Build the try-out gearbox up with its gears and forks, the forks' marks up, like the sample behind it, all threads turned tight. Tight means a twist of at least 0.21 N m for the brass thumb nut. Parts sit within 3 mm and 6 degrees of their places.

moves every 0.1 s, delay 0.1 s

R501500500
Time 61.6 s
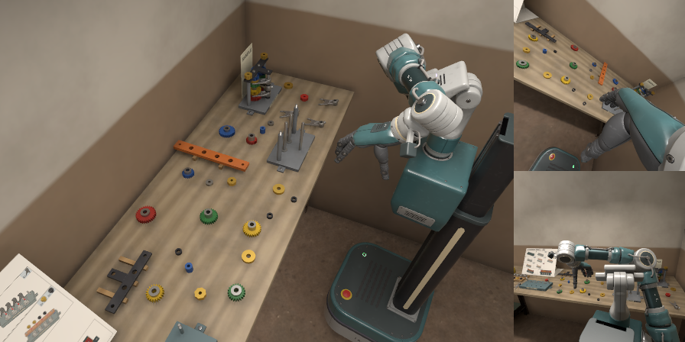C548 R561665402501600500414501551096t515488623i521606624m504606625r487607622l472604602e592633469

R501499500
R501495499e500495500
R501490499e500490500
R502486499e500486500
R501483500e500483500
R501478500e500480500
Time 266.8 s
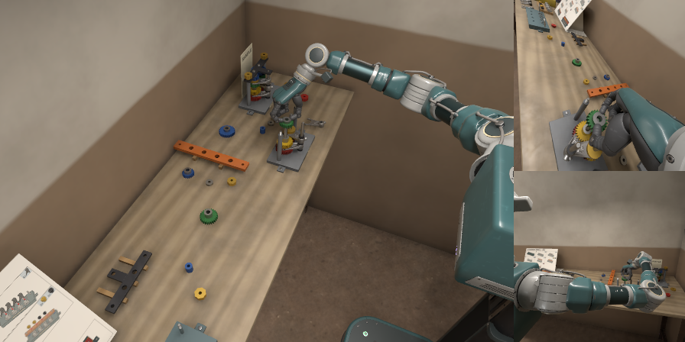C548 R522698479504598480406497466011t518529606i518565608m507545562r490542556l478541551e615660465

R501522499
R501519499
R501514499
R501510499e499501499
R501508499t500508497i501491496r500501500l500501500
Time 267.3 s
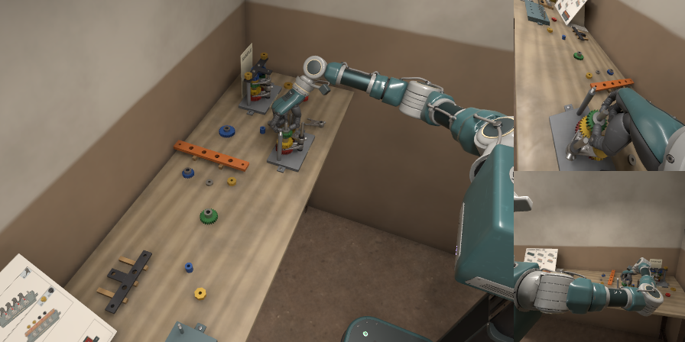C548 R522709479504598479406497466011t518529606i518565608m507545562r490542556l478541551e615664464

Rt500503499i500497499l500501500
R502501499t500499500i500501500r500499500l500499500
Rt500498500r500499500l500499500
Rt500497501i500502500
Rt500497500i500502500
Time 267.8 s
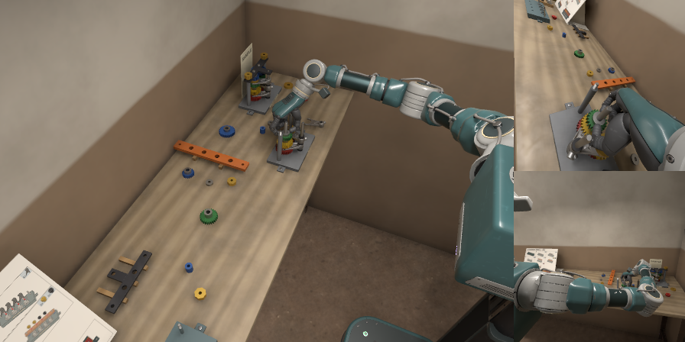C548 R522711479504598480406497466013t518528606i518567608m507545562r490541556l478541551e615664464

Rt500497500i500503500
R500499498i500503499
Rt499498500m500499502r500500501l501500501
Rt499499500m500499506r500499502l501498503
Ri499500500m500500507r500499506l501499505
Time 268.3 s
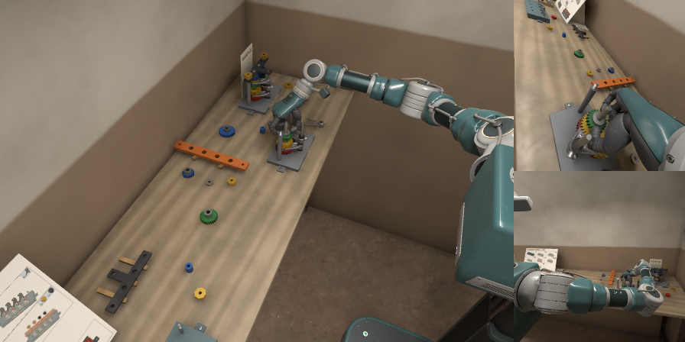C548 R522711479504598480406497466019t518524606i518571608m507545563r490541556l478541551e615664464

Rm500500506r500499504
Rm500500506r500500503l500500502
Rr500500502l500500502
Rr500500502
R501497498t500502500i500497500m500500501r500500504l501500503
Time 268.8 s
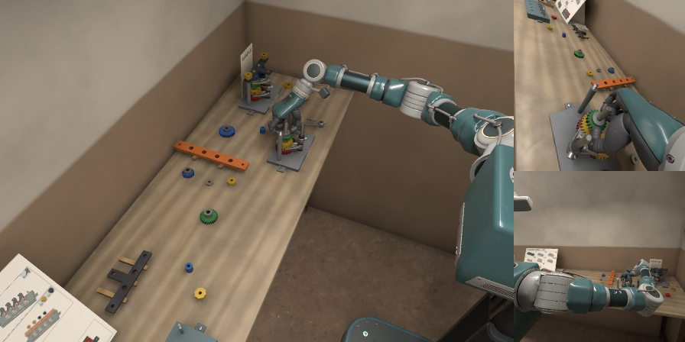C548 R522711479504598480406497466019t517523606i517571608m507544573r490540562l478539556e615664464

R501487498t500503499i501497499r500500503
R501473498t500502500i500498500
R500460496t500503499i501497499
R497456490t500500501i500500501
R489468471t500499500
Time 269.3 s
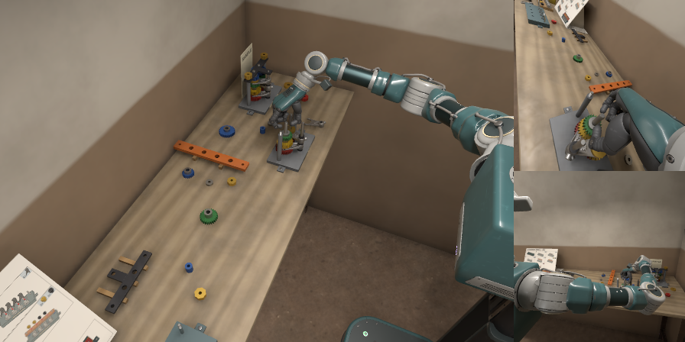C548 R522702479504598480406497467015t517526606i517568607m507544574r490540566l479539559e616661465

R480486451500501499500
R473500441e487505496
R470505441500501499500
R468508444
R465512446500501500500
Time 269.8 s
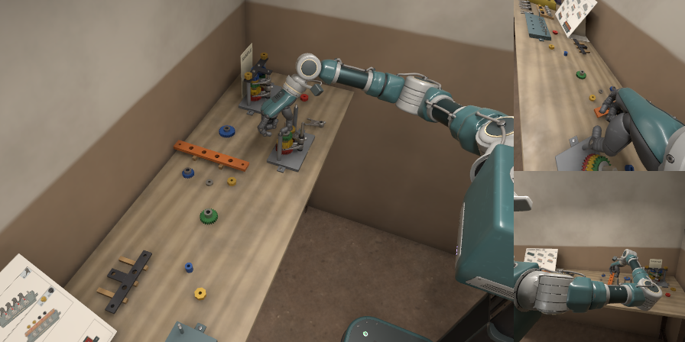C548 R511695456505598480405499468016t517525606i517568608m507544574r490540566l479539559e610661464

R462516449
R460520452500501500500
R458524458
R456527462501501500500
R457528466
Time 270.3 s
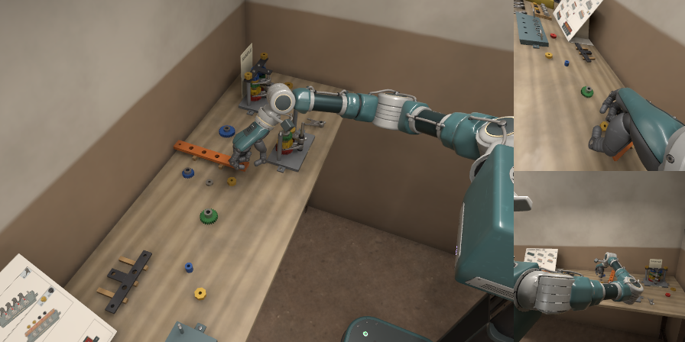C548 R491704431506598480405499469016t517525606i517568608m507544574r490540566l479539559e591668454

R460527468500501500500
R466523474500501500500
R473518480
R482512486
R490507491
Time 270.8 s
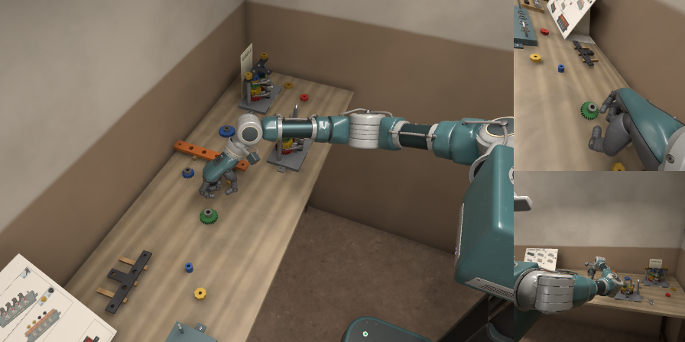C548 R471717416507598480405501470016t517525606i517568608m507544574r490540566l479539559e572671439

R496504496
R499502498
R501501499
R501500499
hold
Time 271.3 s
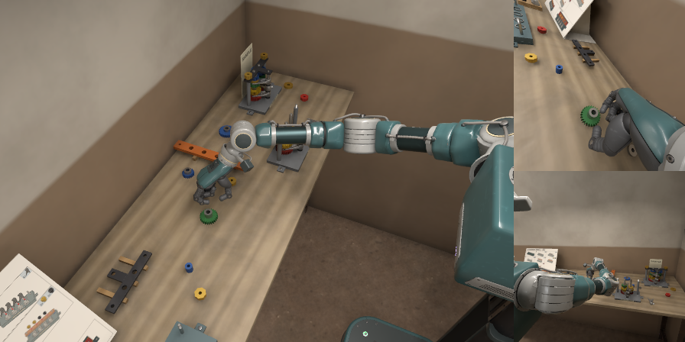C548 R468720414506598480405500470016t517525606i517568608m507544574r490540566l479539559e569671435

hold
R495504493500501500500e493497494
R489510488
R488515487
R492518490
R497515494
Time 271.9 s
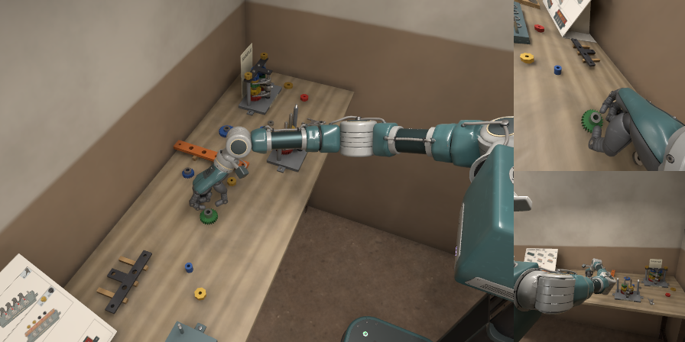C548 R465724411506598480404500471016t517525606i517568608m507544574r490540566l479539559e566671431

R500510497
R501504499
R501501499
hold
Rt500505501i500495500
hold
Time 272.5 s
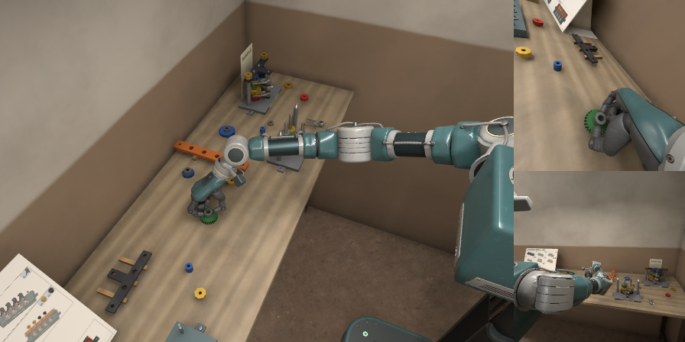C548 R463729410506598480404500471016t517525606i517568608m507544574r490540566l479539559e565672428

Rt500504500i500495500
Rt500499499i500499499
Rt500502498i501495497m500500499r500500499l500500499
Rt501507496i502491495m500500497r500500497l500500497
Rt501511496i502489495
Rm500500497r500500497l501500497
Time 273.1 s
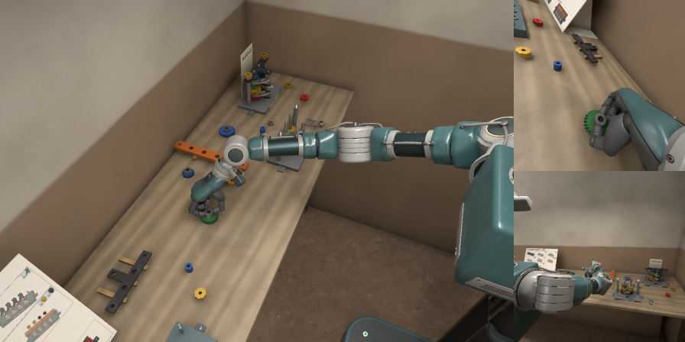C548 R463729410506598480404500471010t517529606i518563607m507544572r490540565l479539558e565672428

Rt501512495i502488495m500500497r500500497
Rm500500497l501501498
Rm500500497r500500497l500501498
Rm500500497l500500498
Rm500500497r500501497l500500498
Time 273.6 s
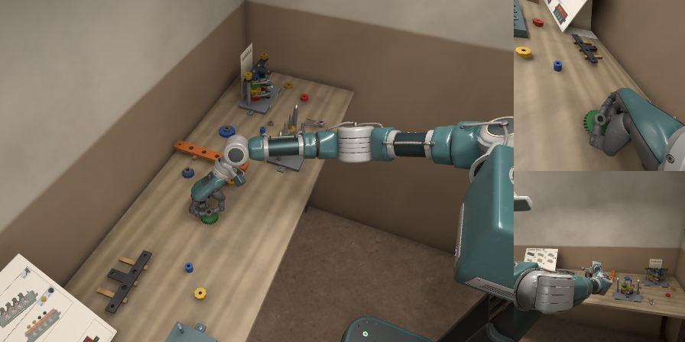C548 R463729410506598480404500471009t518529607i518563608m507544568r490540560l479540554e565672428

R501492499
R501479499m500501497l500501498
R501462499r500501499
R503450500
R510448509
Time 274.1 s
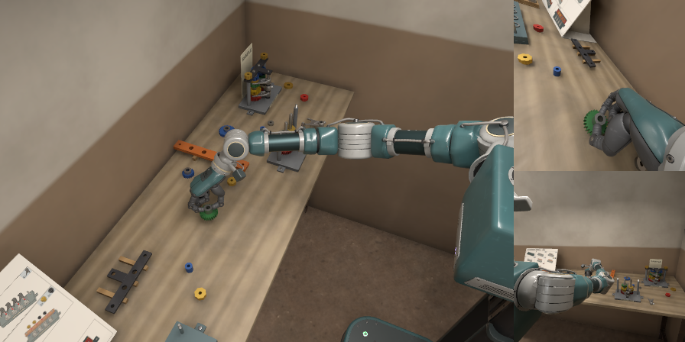C548 R463721410506598480404500471009t518530607i518563608m507545563r490541557l478541551e565670431

R521453523r499501499l500501500e516484529
R531464537e526488534
R538474546e533492534
R542482550
R543484550500499500500
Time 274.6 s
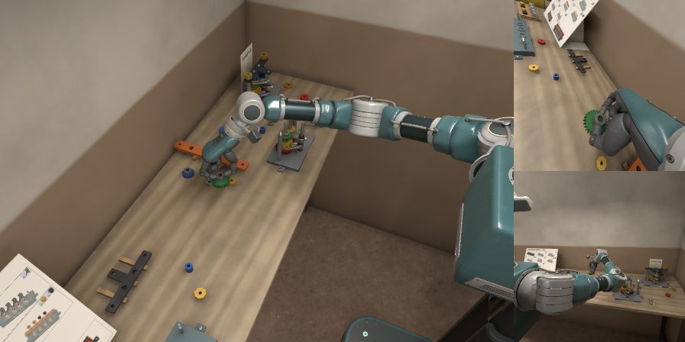C548 R475700424506598480404500471009t518530607i518563608m507545563r490542556l478542551e576664446

R542484550
R542484550
R542484551500499499500
R542483551
R542483550e530486515
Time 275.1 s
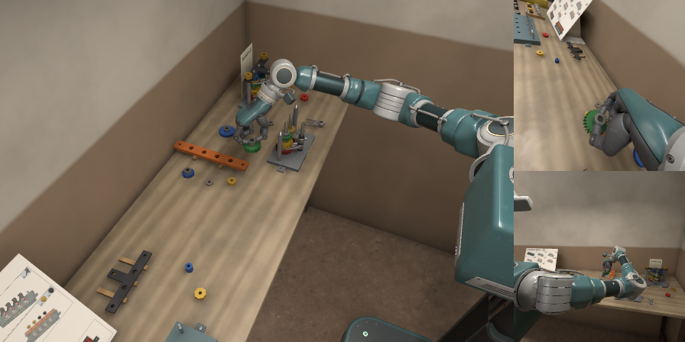C548 R497692452506598481405500470009t518530607i518563608m507545563r490542556l478542551e596661459

R542484550
R542484550
R541486549500499500500
R536493542
R528503533
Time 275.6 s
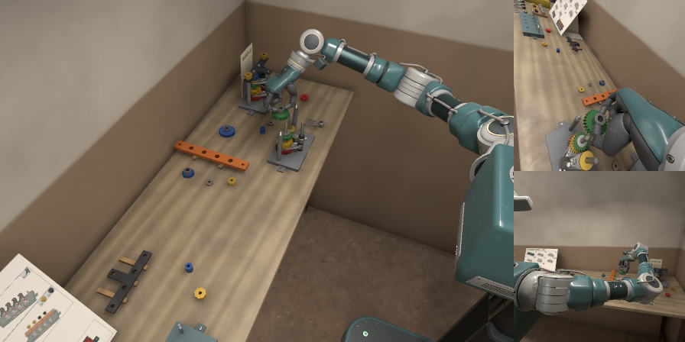C548 R518684479506598480405500469009t518530607i518563608m507545563r490542556l478542551e610655466

R518511520
R509513509
R502510501
R500506498
R500504497
